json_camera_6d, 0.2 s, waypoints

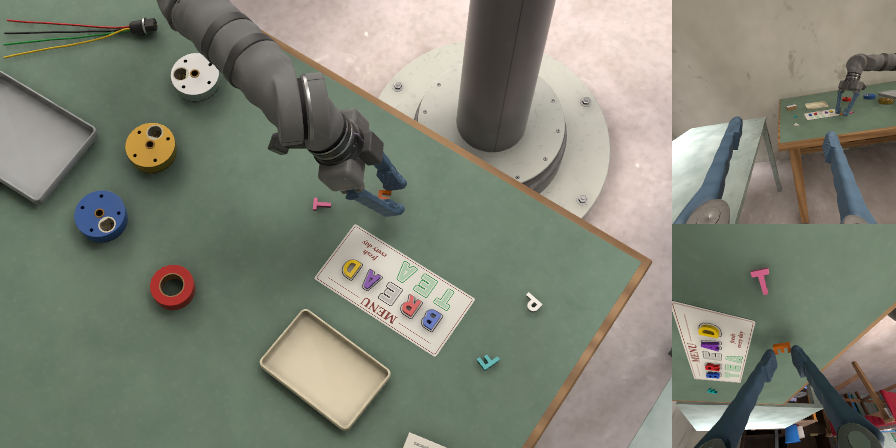R 77 -40 1551, 48 40 78, 10 -91 40, 23. L 533 -256 1441, -59 77 -24, -74 -39 55, 124. Camera 2265, -4 -40 -91
{"right": {"position": [0.077, -0.040, 1.551], "rotation": [-0.873, 0.107, 0.476, 0.105, -0.912, 0.398], "gripper": 0.023}, "left": {"position": [0.533, -0.256, 1.441], "rotation": [-0.333, -0.500, -0.799, -0.735, -0.393, 0.552], "gripper": 0.124}}

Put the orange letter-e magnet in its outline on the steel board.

{"right": {"position": [0.074, -0.029, 1.546], "rotation": [-0.872, 0.286, 0.397, -0.113, -0.907, 0.406], "gripper": 0.013}, "left": {"position": [0.533, -0.256, 1.441], "rotation": [-0.333, -0.500, -0.799, -0.735, -0.393, 0.552], "gripper": 0.124}}
